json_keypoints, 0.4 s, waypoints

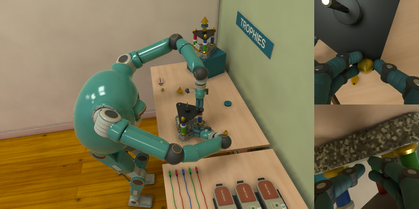R 470 -9 58, -56 72 -40, -83 -50 26, 4, tips 0 -11 146, 12 10 147, -12 10 147. L 498 58 177, 0 0 -100, 17 99 0, 17, tips 0 18 146, 12 -14 147, -12 -17 147. Base. Camera 422 -884 1056, -14 74 -66, 99 8 -11
{"right": {"points": [537.8, -95.6, 106.1, 479.9, -2.9, 55.1, 460.4, -14.8, 61.2], "thumb": [0.0, -10.8, 145.9], "index": [11.5, 10.3, 146.5], "middle": [-11.5, 9.8, 146.8]}, "left": {"points": [498.0, 57.9, 297.2, 501.1, 76.5, 177.2, 494.8, 40.1, 177.1], "thumb": [0.0, 18.3, 146.1], "index": [11.5, -14.2, 147.3], "middle": [-11.5, -17.4, 147.1]}, "base": [0.0, 0.0, 0.000]}

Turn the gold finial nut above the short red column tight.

{"right": {"points": [537.3, -95.6, 102.1, 479.2, -3.4, 50.7, 461.0, -14.4, 56.3], "thumb": [0.0, -10.6, 145.9], "index": [11.5, 6.3, 145.5], "middle": [-11.5, 10.2, 146.0]}, "left": {"points": [499.4, 58.1, 296.2, 507.5, 65.0, 176.3, 492.0, 51.7, 176.2], "thumb": [0.0, 5.2, 140.8], "index": [11.5, -6.0, 143.9], "middle": [-11.5, -7.6, 143.8]}}
